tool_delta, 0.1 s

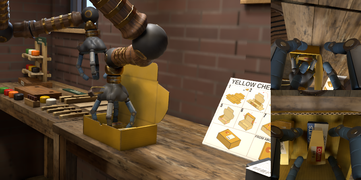R -80 404 1546, 0 100 0, 12 0 99, 102, tips 0 -58 179, 57 0 179, 0 64 179, -66 0 179. L -174 225 1751, 13 98 -16, 2 16 99, 65, tips 0 42 179, 43 0 178, 0 -43 178, -43 0 179. Base. Camera 452, 1 16 99, 100 -4 0

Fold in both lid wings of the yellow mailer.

R500500500500500500497t500499500i502500500m500495500r504500500 L500500500500500500501t500500500i500500500m500500500r500500500 B500500500
